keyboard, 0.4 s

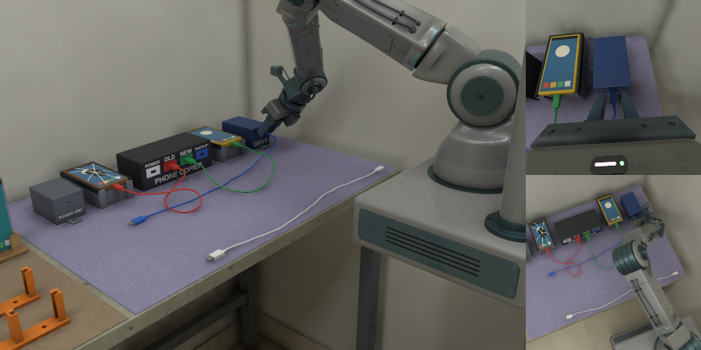R -1 482 1474, -49 74 45, 68 0 74, 28. Camera 537, -1 38 92, 100 2 0

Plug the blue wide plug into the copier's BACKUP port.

> d7 r20 s9
